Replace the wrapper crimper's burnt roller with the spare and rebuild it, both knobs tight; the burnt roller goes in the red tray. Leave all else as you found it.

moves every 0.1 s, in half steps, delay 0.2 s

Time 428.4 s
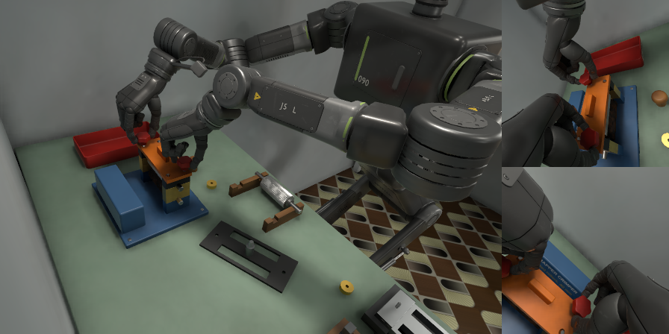C537 R451598407500600500436500423015t515525625i515568627m507543574r490540566l478539559e496575494 L478598388499600500597500476015t514474625i515432626m506457574r490460566l478461559e564542334

R503498501498408501500t501522492i504476491 L500498500501388502500t504479492i504521492
R503496501498406501500t500521493i504477492m500500497r500500497l501500497 L501496502501386502500m500500497r500500497e443502580
R503496501498406501500t500523493i504476492m500500497r500500497l501500498 L504494502500402500500t504477493i502519494m500500497r500500497l501500498
R503496501500406500500m500500497r500500497l500500498 L502490503499428498500t506477494m500500497l500500498
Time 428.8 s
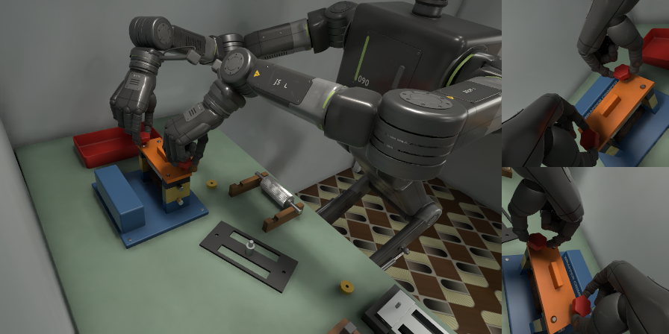C537 R451598407500600500490500401014t516526624i515566626m507543572r490540564l479539557e494572491 L478598388499600500589500545014t513474624i516434625m506457571r490460563l479461557e556542343

R503494501500418500500m500500497r500500497l500500498 L503492501499450498500m500500497r500500497l500500498
R503492501501436502500m500500497r500500497l500500498 L504494499500458500500t504481495i503517495m500500497r500500497l500500498
R502492499501454502500 L504494499500468500500t501488497i502511497m500500497l500499498
R502492499501460502500m500500497r500501498l500501498 Lt500490498i502509498m500500497r500499498l500499498
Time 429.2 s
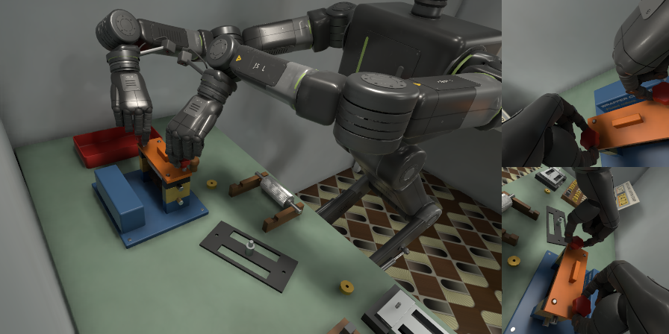C537 R451598407501600499551499414014t515526624i515566626m507543568r490540561l479539554e492563476 L478597389499600500552500585013t516473624i515433625m506457568r490460560l479461555e549542355

R503492501501470502500 Li501509498m500499498l500499498
R506494501501484502500 Lm500499498r499499499
Rt503522493m500501498r500501498l500501499 Lr499499499l500499499
hold
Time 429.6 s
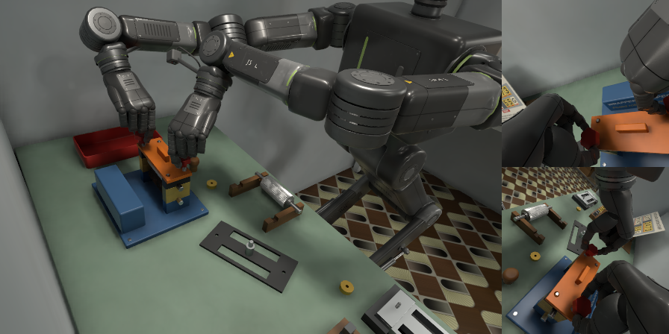C537 R451597407500600500573500432014t514526624i515566626m507543565r490540558l479540552e493554464 L478597389499600500540500592014t516474624i515433625m506456564r491459558l479459552e547543359

R503498501500500500500
Rm500501499r499502499l500501499 Lm500499500r500499499
hold
hold
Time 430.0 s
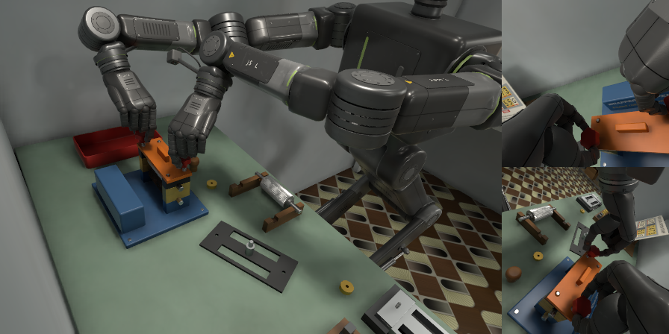C537 R451597407500600500575500434014t514526624i515566626m507544563r490541556l478541551e493553463 L478597389499600500540500592015t516474625i515432625m506456563r490459557l478459551e547543359

hold
R506496501
hold
R506496501 Lt499490498r500499500
hold
